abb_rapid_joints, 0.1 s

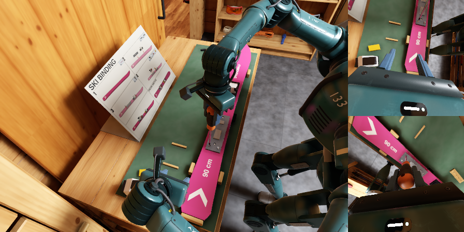R joints 118 -7 -99 71 -60 88 22, 414 116 220, 1 1 -100, 80 -59 0, 33. L joints 80 68 -68 86 -58 91 -71, 462 316 168, -2 -62 -79, -100 4 0, 56. Torso joints 360. Base. Camera 338 536 745, 28 -57 -77, -93 -36 -7
T_ROB_R: MoveAbsJ [118.0,-7.1,-98.6,70.9,-60.1,88.0,21.9], vmax, fine, tool0;
T_ROB_R: g_MoveTo 33.0;
T_ROB_L: MoveAbsJ [79.5,68.4,-67.6,86.5,-58.1,90.9,-70.8], vmax, fine, tool0;
T_ROB_L: g_MoveTo 55.9;
Set_torso [360.3];
Set_base [0.0,0.0,0.0];

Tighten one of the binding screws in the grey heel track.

T_ROB_R: MoveAbsJ [115.5,-6.7,-95.4,70.6,-62.9,90.2,-5.1], vmax, fine, tool0;
T_ROB_R: g_MoveTo 0.0;
T_ROB_L: MoveAbsJ [79.6,68.3,-67.6,86.4,-58.1,91.0,-70.8], vmax, fine, tool0;
Set_base [-0.1,-0.2,0.0];
